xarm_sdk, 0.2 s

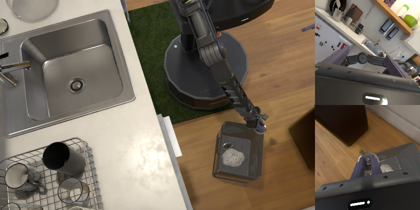R 597 74 451, 31 47 -82, 84 -55 0, 19. L 382 115 1092, 9 -99 -7, -90 -11 43, 110. Camera 869 -499 1846, -38 5 -92, 29 96 -7
right.set_servo_cartesian([597.3, 73.6, 450.5, 179.9, -34.6, 56.8])
right.set_gripper_position(150)
left.set_servo_cartesian([381.5, 114.9, 1091.9, 99.1, -64.5, -3.3])
left.set_gripper_position(850)

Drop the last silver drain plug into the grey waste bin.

right.set_servo_cartesian([597.4, 73.6, 449.9, 179.9, -34.6, 56.8])
right.set_gripper_position(258)
left.set_servo_cartesian([381.5, 114.9, 1091.9, 99.3, -64.5, -3.5])
